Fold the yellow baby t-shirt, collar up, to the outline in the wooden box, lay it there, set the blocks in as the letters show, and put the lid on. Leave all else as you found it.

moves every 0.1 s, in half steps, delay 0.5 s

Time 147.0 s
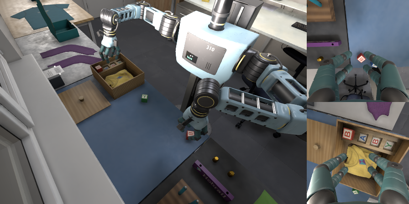C551 R443643443486598488553518583049t519467631i519532631m481532631r481467631e489605514 L541639324500600500439500579026t519521631i519479631m481479631r481521631e615591306

R528494463506454501500 L522484490
R528494463506452501500 L522484490
R531496462506452501500 L524484489
R531496462507454504500 L524484489
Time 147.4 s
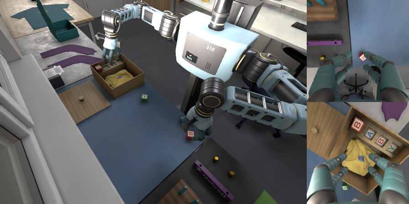C551 R447643437488599489524514596049t519467631i519532631m481532631r481467631e484603511 L544637322499600500439500579026t519521631i519479631m481479631r481521631e619591307

R531496462507454504500 L525484490
R531496462506454501500 L526484488
R533498462506454501500 L526484488
R533498462506454501500 L527486486
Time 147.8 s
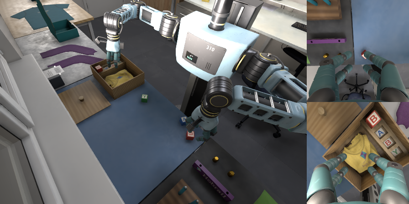C551 R451642430489599490496510599049t519467631i519532631m481532631r481467631e479601508 L548634321499600500439500579026t519521631i519479631m481479631r481521631e622591307

R535500463505454503500 L529486487
R536500461506454501500 L529486487
R538500462506454501500 L529488487
R540500462504454500500 L530490486
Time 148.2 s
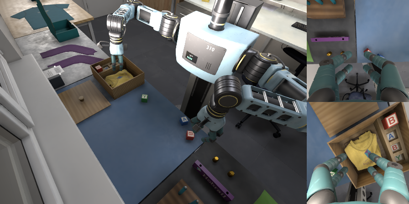C551 R456642424490599491470505595049t519467631i519532631m481532631r481467631e474599503 L552631319499600500439500579026t519521631i519479631m481479631r481521631e627591308

R540500462503452502500 L530490486
R543502461504452500500e475482456 L530492486500498500500
R543504461506454501500 L530492486
R544504464506454501500 L530494486
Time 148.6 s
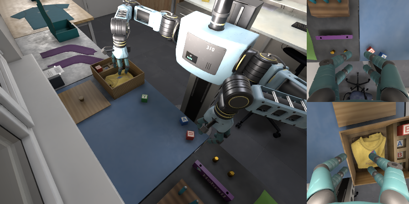C551 R462642417491599493445501583049t519467631i519532631m481532631r481467631e469598497 L556629316499600500439500579026t519521631i519479631m481479631r481521631e631591310

R544504464504454500500 L531494484
R542504467504452500500 L531496484
R541506469504454500500 L530496486
R539506472504454500500 L530496486
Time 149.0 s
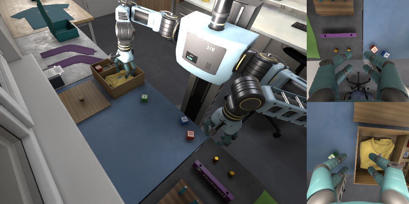C551 R469642410492599494424498565049t519467631i519532631m481532631r481467631e465595489 L561628314499600500438500579026t519521631i519479631m481479631r481521631e636592311

R536506476503454499500 L531496484
R533506478503452499500 L531496484500498500500
R528508482503452499500e492492467 L531496484
R523508486504454500500e493490474 L530496486
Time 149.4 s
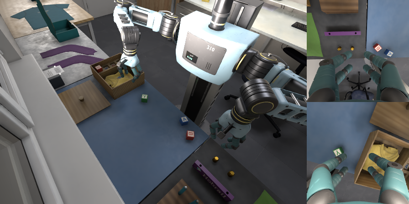C551 R475643405493600495411496545049t519467631i519532631m481532631r481467631e462593483 L566627311499600500438500579026t519521631i519479631m481479631r481521631e639592313

R518508490504454500500 L530496486
R516508493504454500500 L528496485
R515510495503454499500 L528496485498498499500
R512514496503454499500 L527496486
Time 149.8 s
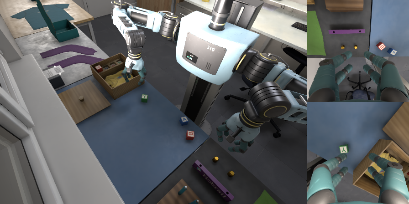C551 R482644400494600496401495515049t519467631i519532631m481532631r481467631e459592474 L571627308499600500438499578026t519521631i519479631m481479631r481521631e645594315

R512516496503454499500 L527496486
R511516497503452499500 L527496486
R511518497503452499500 L527498486
R508520498503452499500 L526498488
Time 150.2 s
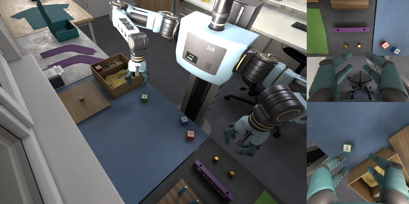C551 R485646398495600497401495487049t519467631i519532631m481532631r481467631e458591470 L576626305499600500437499578026t519521631i519479631m481479631r481521631e648595317

R508520498503454499500 L526498488
R508520498502454501500 L524498489
R507520500502454501500 L524498489500498500500
R507520500503454499500e497504493 L522498488
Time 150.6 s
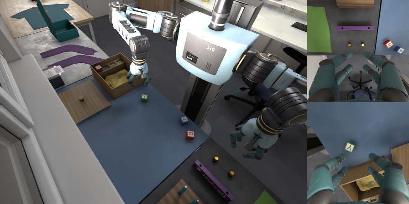C551 R486648397496600497407495464049t519467631i519532631m481532631r481467631e458592469 L580626303499600500437500578026t519521631i519479631m481479631r481521631e651595319

R507520500503454499500e498500492 L522498488
R504520500503454499500 L521498489
R504520500503452499500 L520498491
R504518500501452498500 L517498492
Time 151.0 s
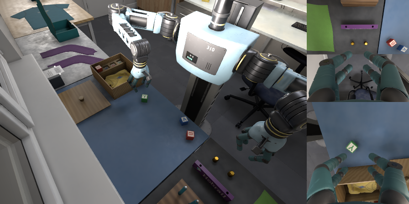C551 R488652397497600498423496437049t519467631i519532631m481532631r481467631e457594467 L585626300499600500437500577026t519521631i519479631m481479631r481521631e654596322

R503518502501454498500 L517498492
R503518502501454498500 L517498492
R502516504503454499500 L516498493
R503516502503458499500 L513498494
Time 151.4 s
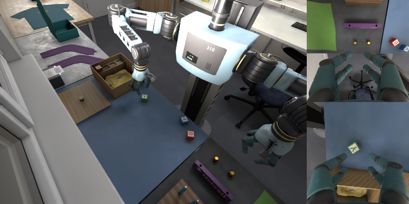C551 R489656396497600499440498420049t519467631i519532631m481532631r481467631e457594466 L588626298499600500436500577026t519521631i519479631m481479631r481521631e655597323

R503514502501464498500 L512498496
R503512502501472498500 L512498496
R501510503500480500500 L511498497500498500500
R501506503500488500500 L508500498
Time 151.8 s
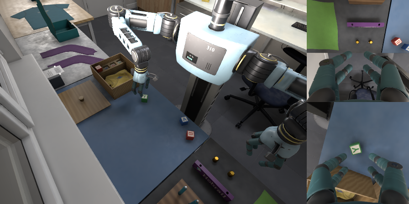C551 R489659396498600500468499405049t519467631i519532631m481532631r481467631e457596465 L591625296499600500436500577026t519521631i519479631m481479631r481521631e657597324

hold
hold
hold
hold
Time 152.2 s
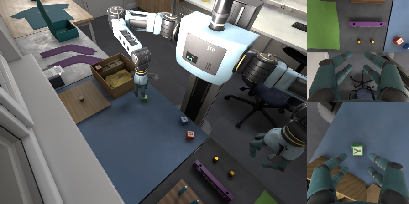C551 R490662396499600501486500401049t519467631i519532631m481532631r481467631e456597464 L593625295499600500436500577026t519521631i519479631m481479631r481521631e658598325

hold
R499500502 L498498503
R498500503
hold
L500498504
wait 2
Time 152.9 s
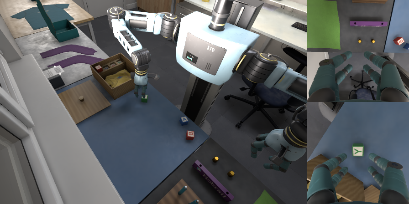C551 R490662396499600500488500401049t519467631i519532631m481532631r481467631e456597464 L593626294499600500436500577026t519521631i519479631m481479631r481521631e658598325

hold
R501502503
R501506503
R499512502
R499516502
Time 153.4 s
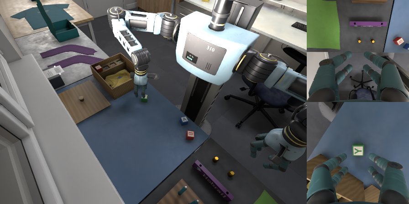C551 R489662397499600500488500401049t519467631i519532631m481532631r481467631e457597465 L593625295499600500436500577026t519521631i519479631m481479631r481521631e658598325

R499518502
R499520502
R500522500
R502524501
R500524500
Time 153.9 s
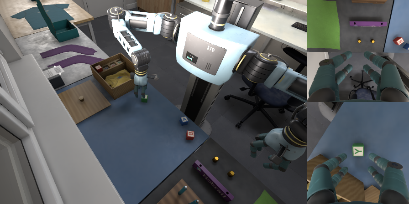C551 R489663397499600500488500401049t519467631i519532631m481532631r481467631e456598464 L593625295499600500436500577026t519521631i519479631m481479631r481521631e658598325

R499522502
R499520502e498500496
R501518503
R501514503
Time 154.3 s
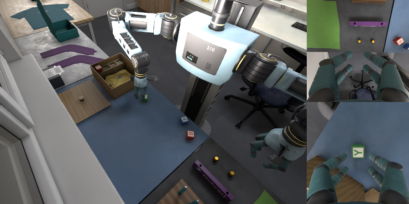C551 R489666397499600501488501401049t519467631i519532631m481532631r481467631e456599464 L593625295499600500436500577026t519521631i519479631m481479631r481521631e658598325

R501510503
R499506502
hold
hold
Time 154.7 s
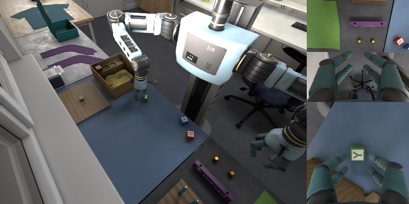C551 R489671396499600501488501401049t519467631i519532631m481532631r481467631e456600463 L593625295499600500436500577026t519521631i519479631m481479631r481521631e658598325

hold
Rt500505500i500495500m500495500r500505500
hold
Rt500505500i500495500m500495500r500505500
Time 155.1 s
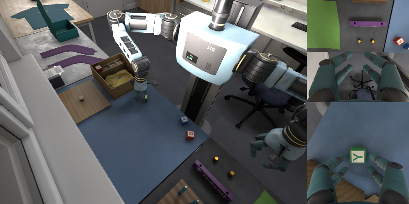C551 R489673396499600501488500401049t519467631i519532631m481532631r481467631e456600463 L593625295499600500436500577026t519521631i519479631m481479631r481521631e658598325

Rt500505500i500495500m500494500r500505500
Rt500505500i500495500m500494500r500505500
Rt500505500i500495500m500494500r500505500
Rt500505500i500495500m500494500r500505500
Rt500499500i500499500m500494500r500505500
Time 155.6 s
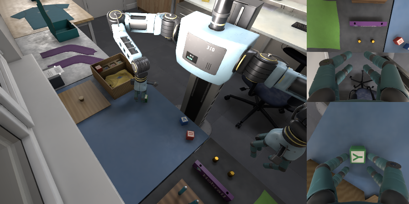C551 R489673396499600501488500401040t519472631i519528631m481528631r481471631e456600463 L593625295499600500436500577026t519521631i519479631m481479631r481521631e658598325

Rt500499500m500494500r500505500
Rm500494500r500505500
Rm500494500r500505500
Rm500494500r500505500
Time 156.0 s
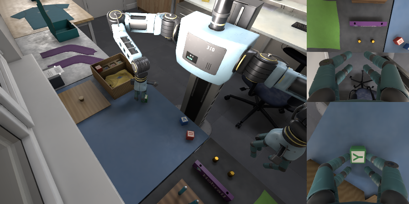C551 R489673396499600501488500401031t519477631i519524631m481522631r481477631e456600463 L593625295499600500436500577026t519521631i519479631m481479631r481521631e658598325

Rm500494500r500505500
Rm500494500r500505500
Rm500494500r500505500
Rm500494500r500505500
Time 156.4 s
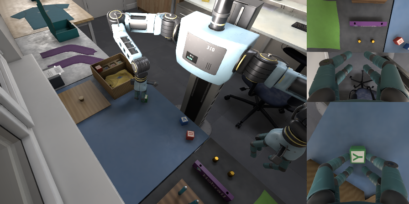C551 R489673396499600501488500401033t519476631i519524632m481515631r481483631e456600463 L593625295499600500436500577026t519521631i519479631m481479631r481521631e658598325

Rr500505500
Rr500505500
Rr500505500
Rt500504499i500492498m500493497r500506497
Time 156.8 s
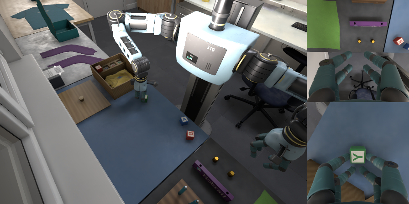C551 R489673396499600501488500401033t519476631i519524632m481508631r481488631e456600463 L593625295499600500436500577026t519521631i519479631m481479631r481521631e658598325

Rt500509498i500486496m500487493r500511494
Rt500512496i500482494m500482490r500515491
hold
Ri500483494m500483491r500515492
Rt500510497
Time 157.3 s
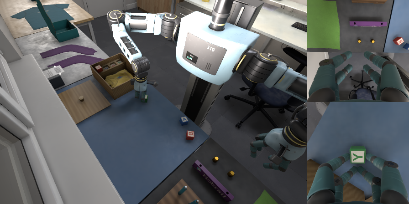C551 R489673396499600501488500401032t519476631i519524631m481506632r481493632e456600463 L593625295499600500436500577026t519521631i519479631m481479631r481521631e658598325

hold
hold
R501492503
R501486503
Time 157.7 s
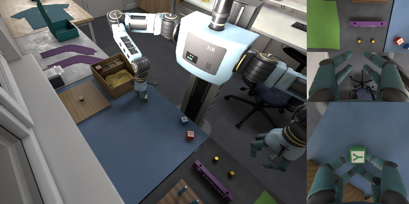C551 R489673396499600501488500401029t519478630i519522631m481504631r481493630e456600463 L593625295499600500436500577026t519521631i519479631m481479631r481521631e658598325

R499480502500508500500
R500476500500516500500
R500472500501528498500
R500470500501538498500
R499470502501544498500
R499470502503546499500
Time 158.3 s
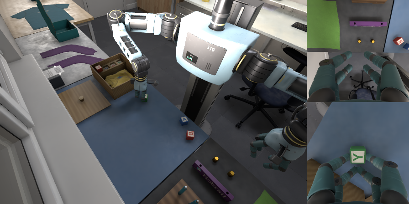C551 R489671397499600500487500401029t519478630i519522631m481504631r481493630e456599463 L593625295499600500436500577026t519521631i519479631m481479631r481521631e658598325

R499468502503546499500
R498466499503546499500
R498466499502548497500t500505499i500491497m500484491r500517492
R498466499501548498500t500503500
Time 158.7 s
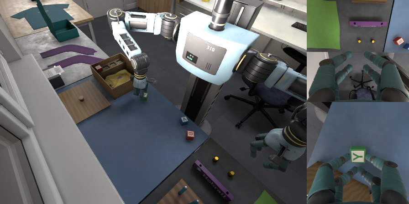C551 R489666396500600501468501405029t519478630i519522631m481504631r481493630e456598464 L593625295499600500436500577026t519521631i519479631m481479631r481521631e658598325

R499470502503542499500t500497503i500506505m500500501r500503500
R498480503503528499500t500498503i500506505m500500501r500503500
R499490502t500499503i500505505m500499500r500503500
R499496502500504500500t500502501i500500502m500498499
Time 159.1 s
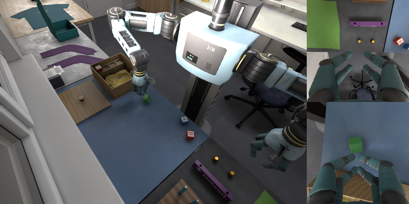C551 R488661396501600502447502416004t519487628i519507626m481504631r481493630e456597464 L593625295499600500436500577026t519521631i519479631m481479631r481521631e658598325

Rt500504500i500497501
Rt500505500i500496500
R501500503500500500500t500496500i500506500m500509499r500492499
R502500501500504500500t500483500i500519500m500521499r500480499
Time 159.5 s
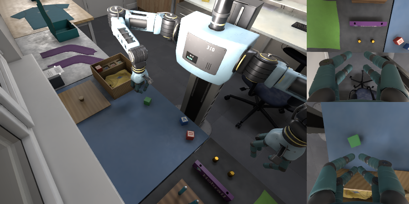C551 R488657396503600503429504430008t519486630i519510629m481506632r481493632e456596464 L593625295499600500436500577026t519521631i519479631m481479631r481521631e658598325

R503502502500510500500t500474500i500527500m500529499r500472499
R506504501497514501500m500523499
R508504503497518501500
R508506503497522501500
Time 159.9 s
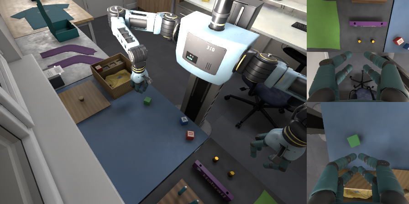C551 R488657396502600503429504430003t519490631i519509631m481507632r481492632e457595464 L593625295499600500436500577026t519521631i519479631m481479631r481521631e658598325

R508506503497524501500
R511508502496526500500
R511508502496530500500
R512508503496532500500
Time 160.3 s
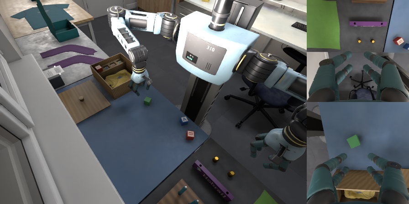C551 R489657396502600502424503435053t519465631i519534631m481534631r481466631e456596464 L593625295499600500436500577026t519521631i519479631m481479631r481521631e658598325

R512508503497534501500
R512508503496536500500
R513510501494538501500
R515510502494538501500
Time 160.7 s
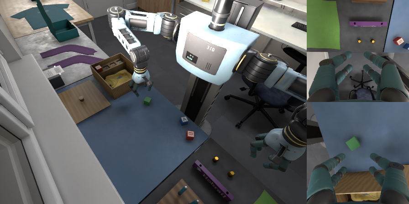C551 R490658396502600500416502446056t519464631i519536631m481536631r481464631e457596465 L593625295499600500436500577026t519521631i519479631m481479631r481521631e658598325

R515510502494540501500
R515510502496540500500
R515510502496540500500
R515510502496538500500e500502493
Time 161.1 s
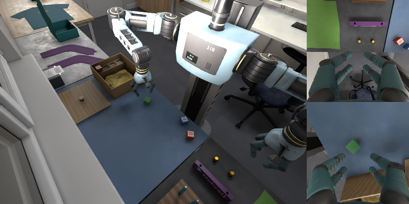C551 R492660396502600498407501464056t519464631i519536631m481536631r481464631e457597465 L593625295499600500436500577026t519521631i519479631m481479631r481521631e658598325

R515510502494538501500e501496491
R513510501494538501500e498502492
R513510501494536501500e500504493
R512508503496534500500
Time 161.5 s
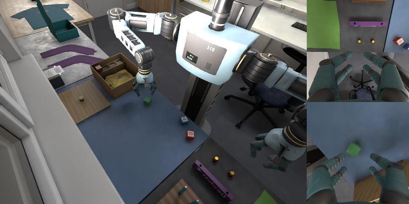C551 R495662396501600494401500490056t519464631i519536631m481536631r481464631e456599465 L593625295499600500436500577026t519521631i519479631m481479631r481521631e658598325

R512508503497532501500
R511506502497530501500
R511506502497528501500
R511506502497524501500
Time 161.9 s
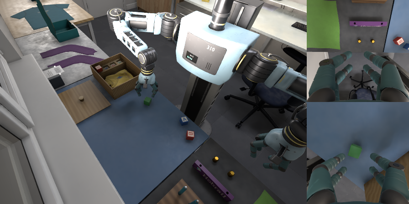C551 R497664396499600492400499510056t519464631i519536631m481536631r481464631e456598464 L593625295499600500436500577026t519521631i519479631m481479631r481521631e658597325

R508506503497522501500
R506504501497518501500
R505504503497516501500
R503502502
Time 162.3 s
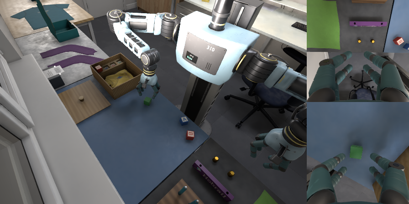C551 R499665396496599490405499530056t519464631i519536631m481536631r481464631e456600462 L593625295499600500436500577026t519521631i519479631m481479631r481521631e658598325

hold
hold
hold
R501502503
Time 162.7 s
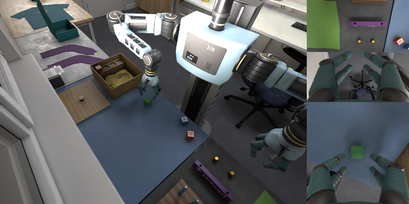C551 R500666396495599489409500541056t519464631i519536631m481536631r481464631e456601461 L593625295499600500436500577026t519521631i519479631m481479631r481521631e658598325

R501506503
R501512503
R501514503
R499518502
R501518503
R501520503
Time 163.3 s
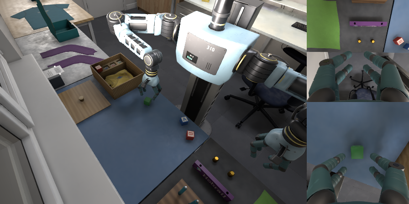C551 R500666396495599489410500543056t519464631i519536631m481536631r481464631e456601461 L593625295499600500436500577026t519521631i519479631m481479631r481521631e658598325

R502520501
R501520503
R501518503
R501514503
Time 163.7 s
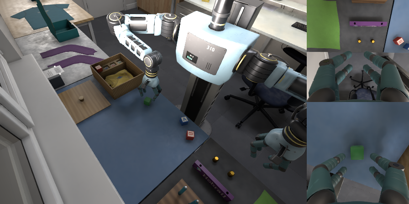C551 R500669396495599489410500543056t519464631i519536631m481536631r481464631e456602461 L593625295499600500436500577026t519521631i519479631m481479631r481521631e658598325

R501510503
hold
hold
R500502500
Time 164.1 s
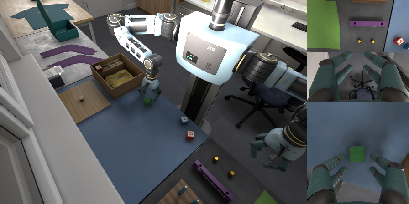C551 R500673396494599489410500543056t519464631i519536631m481536631r481464631e456604460 L593625295499600500436500577026t519521631i519479631m481479631r481521631e658598325

hold
hold
R501498503
R501498503t500505500i500495500m500495500r500505500
